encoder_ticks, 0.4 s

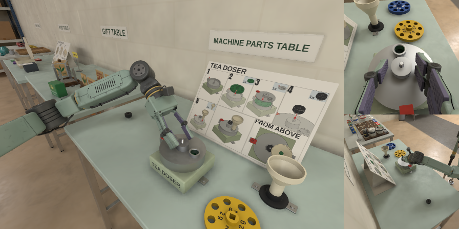R joints -44 83 68 89 59 78 50, 761 -167 111, -7 -78 -63, -99 10 -1, 51. Torso joints 601. Camera 454 -448 425, 61 63 -49, 71 -70 -1
1549,2987,2820,3064,2717,2939,2618,51,601

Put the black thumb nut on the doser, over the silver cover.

1522,3012,2793,3059,2699,2961,2600,51,601
